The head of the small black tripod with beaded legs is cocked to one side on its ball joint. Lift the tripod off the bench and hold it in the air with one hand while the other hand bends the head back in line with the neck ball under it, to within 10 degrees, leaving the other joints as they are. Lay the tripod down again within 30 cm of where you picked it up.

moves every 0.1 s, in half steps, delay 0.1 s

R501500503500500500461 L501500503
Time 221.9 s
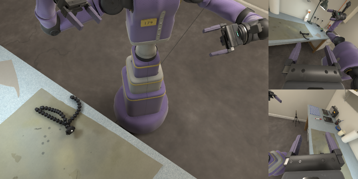C562 R471629374567529432445458428068e425668413 L559649376403507475474462589068e614678433

R493516496504504502500 L501500503
R483540484511512506500
R473562474516518508500
R467578469520522508500
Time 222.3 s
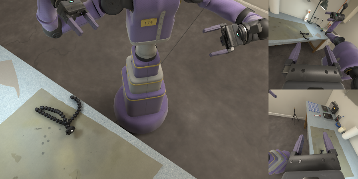C562 R466639370559538429440462430032e426674412 L559649376403507475474462589068e614678433

R463584467522526509500
R461588466523526512500e506540523
R460588468523526512500e500530534
R460588468523526512500e498524538
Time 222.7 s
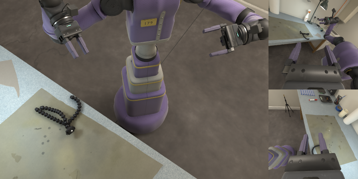C562 R457659361542554427429469436029e428683416 L559649376403507475474462589068e614678433

R459588467523526512500e501520532
R459588467523528512500e501516523
R460588468523528512500
R460588468523526512500
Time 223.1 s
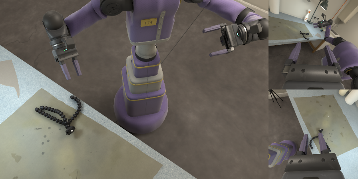C562 R450677354525568431421473445029e429688422 L559649376404507475474462589068e614678433

R460586468521526511500
R460586468522526509500
R462588469522524509500
R466586466519522510500
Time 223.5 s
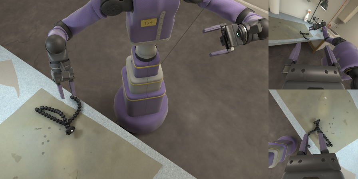C562 R441697346508580441414476456029e429687422 L559649376404507475474462589068e614678433

R476578465513518509500
R486568466506510505500
R494554472501504503500e517514477
R498540478
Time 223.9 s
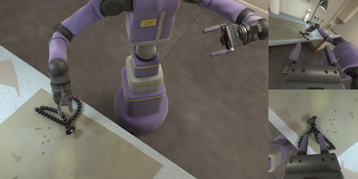C562 R437714338500585447411475462029e431688418 L559649376404507475474462589068e614678433

R499526484
R500514491
hold
hold
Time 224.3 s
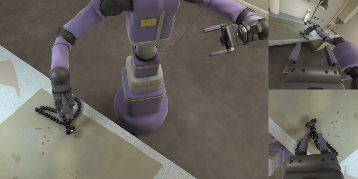C562 R437717336499584446411475462029e432690416 L559649376404507475474462589068e614678433

R501498503
hold
hold
R502496505
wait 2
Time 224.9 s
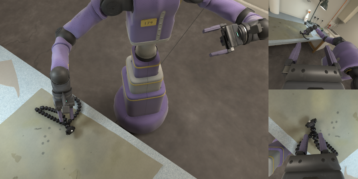C562 R437717336499584446411475462029e432690416 L559649376403507475474462589068e614678433

R501502503
R500512496
R501522489
R501526485500500500500
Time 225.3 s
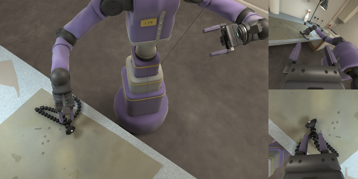C562 R437720334500584446411475462029e433691415 L559649376404507475474462589068e614678433

R501526485
R500522487500500500500
R501518489
R502508496
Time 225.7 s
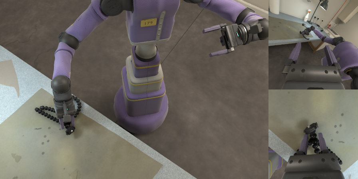C562 R437725330500585447411476461029e436692412 L559649376404507475474462589068e614678433

hold
R501498503
hold
R501498503500500500471 L501498503500500500474
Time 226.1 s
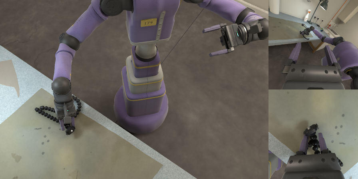C562 R437725330500585447411475462029e436692412 L559649376404507475474462589068e614678433

hold
hold
hold
hold
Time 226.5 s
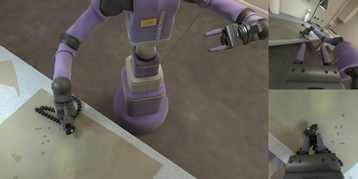C562 R437725330500585447411475461019e436692412 L559649376403507475474462589042e614678433

hold
R501496503 L496502503
R501482503500498500500 L479510493504492500500
R503464504499492497500 L457516482512484499500
R509448505498486495500 L443522475517480498500
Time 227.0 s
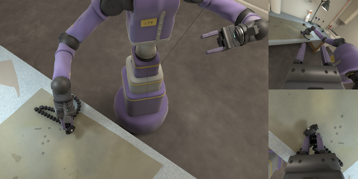C562 R438722330502585447412476459019e435691412 L554651373405509470469458585042e614678432

R517442502498480495500 L435526473519478499500
R530448502497474492500 L430528470521476499500
R542454502497470489500 L429530467521474499500
R548460503495468488500 L430530470521474499500
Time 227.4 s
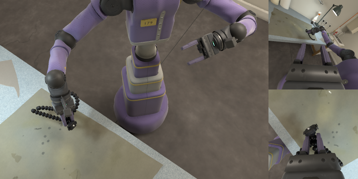C562 R444710330517583447420480444019e433687410 L538658365412516455454446571042e612676425

R551466502495466488500 L429528472521476499500e467498438
R553470503497466489500 L427528471522476498500e451512429
R553470503497466489500 L426528468522474498500
R552470505494466490500e518502474 L428528469521474499500
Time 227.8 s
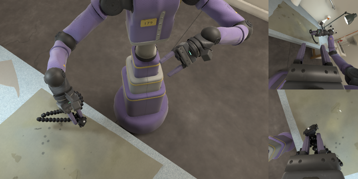C562 R455704330536579451435484426019e434686406 L522665358422526443442437551042e602677411

R554470505495466488500 L427530471521474499500
R554470505497466489500 L427530471522474498500
R552470505497466489500 L430530470522474498500
R552470505495466488500 L431532468519476499500
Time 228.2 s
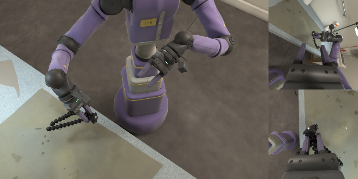C562 R466698330554574460455486412019e438685401 L505672350434537434434431528042e583681398

R553470507495466488500 L434530467517478498500
R550472508497468489500 L444528469513482498500e428492478
R546474506496470491500 L455526470507488499500
R540476505497474492500 L467520472504494500500
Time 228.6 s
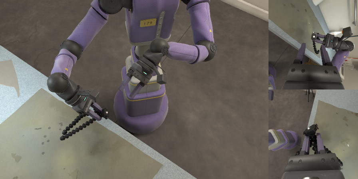C562 R476692331568568473477485404019e443684394 L492678342443544431430430512042e567681394

R531482505498480495500 L478516477
R518488505497490496500 L488508485
L494504495
R502498505500500500500
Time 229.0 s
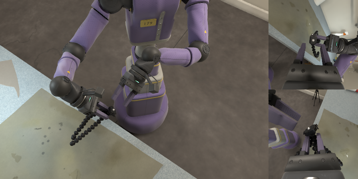C562 R480689331572566479485485402019e445683392 L488681338444545431430430511042e562681393

hold
hold
L504498502
hold
hold
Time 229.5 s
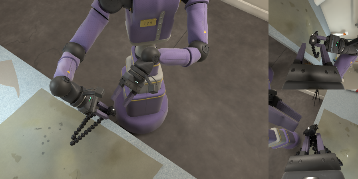C562 R480690331572566479485485402019e445683392 L488681338444545430430429511042e562681393

R503498506
hold
hold
hold
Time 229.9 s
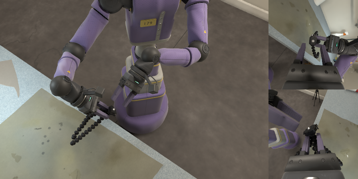C562 R480690331572566479485485402019e445683392 L488681338444545430430430511042e562681393

L494506495499500502500
L486512488498500504500
L483514484
L484512483
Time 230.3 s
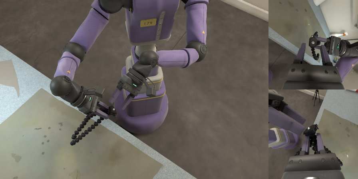C562 R480690331572566479485485402019e445683392 L485684335443544430431429512042e559681393

L486510484
L490508488
L496504495
hold
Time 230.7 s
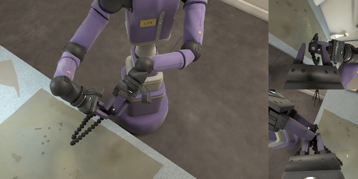C562 R480690331572566479485485402019e445683392 L482686331443544430431429512042e556680393

hold
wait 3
L503496506
L505496507
hold
